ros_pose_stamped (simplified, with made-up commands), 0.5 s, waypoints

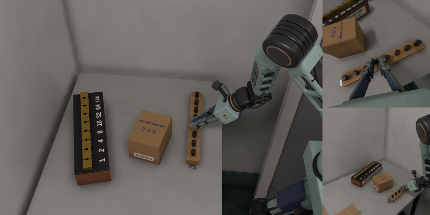R 445 -232 853, 64 -14 -75, -22 -98 0, 16. Base. Camera 472 706 1907, 7 -69 -72, -99 -10 0
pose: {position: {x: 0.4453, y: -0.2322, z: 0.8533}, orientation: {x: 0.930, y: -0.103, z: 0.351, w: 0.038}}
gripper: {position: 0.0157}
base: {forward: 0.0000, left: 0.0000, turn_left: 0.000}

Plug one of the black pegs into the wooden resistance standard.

pose: {position: {x: 0.4716, y: -0.2138, z: 0.9468}, orientation: {x: 0.930, y: -0.103, z: 0.351, w: 0.038}}
gripper: {position: 0.0005}
base: {forward: -0.0001, left: 0.0000, turn_left: 0.000}
